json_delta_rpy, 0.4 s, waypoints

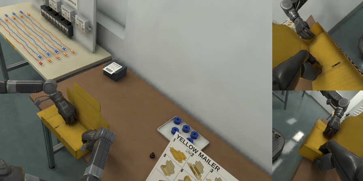R 468 -94 33, 1 4 -100, 4 100 4, 3, tips 15 38 123, 20 55 123, 4 57 123, -12 59 121, -27 60 109. L 489 123 18, 14 -3 -99, -12 99 -5, 0, tips 16 -39 123, 20 -50 125, 5 -49 124, -12 -46 120, -27 -48 109. Base. Camera -30 -772 1171, 57 49 -66, 72 -68 12

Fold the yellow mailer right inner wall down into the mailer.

{"right": {"position": {"x": -2.0, "y": -0.3, "z": -19.7}, "rotation": {"roll": -0.4, "pitch": 0.8, "yaw": -0.3}, "grip": 0.00, "thumb": {"thumb_x": 5.0, "thumb_y": 31.4, "thumb_z": -16.3}, "index": {"index_x": -0.1, "index_y": -13.7, "index_z": -5.6}, "middle": {"middle_x": 0.5, "middle_y": -6.6, "middle_z": -2.6}, "ring": {"ring_x": 0.1, "ring_y": -2.3, "ring_z": -0.6}, "little": {"little_x": -0.2, "little_y": -1.9, "little_z": -0.4}}, "left": {"position": {"x": -4.0, "y": -0.3, "z": -12.0}, "rotation": {"roll": 0.5, "pitch": 0.9, "yaw": -0.2}, "thumb": {"thumb_x": 3.0, "thumb_y": -31.7, "thumb_z": -16.8}, "index": {"index_x": -0.3, "index_y": 20.5, "index_z": -10.1}, "middle": {"middle_x": 0.1, "middle_y": 5.6, "middle_z": -3.0}, "ring": {"ring_x": 0.4, "ring_y": 1.7, "ring_z": -0.9}, "little": {"little_x": 0.4, "little_y": -0.3, "little_z": 0.2}}, "base": {"forward": 0.0, "left": 0.1, "turn_left": 0.0}}
